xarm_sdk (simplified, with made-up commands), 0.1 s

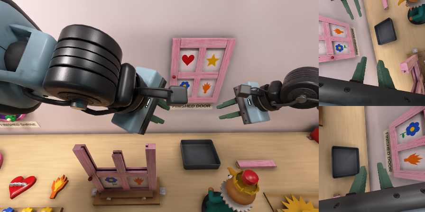R 552 -218 1047, 50 45 -74, 78 14 61, 25. L 446 -8 1132, 51 -43 -75, -64 40 -66, 25. Base. Camera 187 0 1354, 79 -1 -61, -1 -100 0
right.set_servo_cartesian([551.8, -217.5, 1047.2, 140.5, -16.3, 113.0])
right.set_gripper_position(195)
left.set_servo_cartesian([446.4, -7.8, 1131.7, -138.7, -4.1, -125.5])
left.set_gripper_position(192)
base.move(0.0, 0.0, 0.0)

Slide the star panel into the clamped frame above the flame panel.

right.set_servo_cartesian([552.3, -218.1, 1047.0, 140.5, -16.3, 113.0])
left.set_servo_cartesian([446.6, -8.3, 1131.3, -138.7, -4.1, -125.5])
base.move(1.0, -20.2, 0.1)
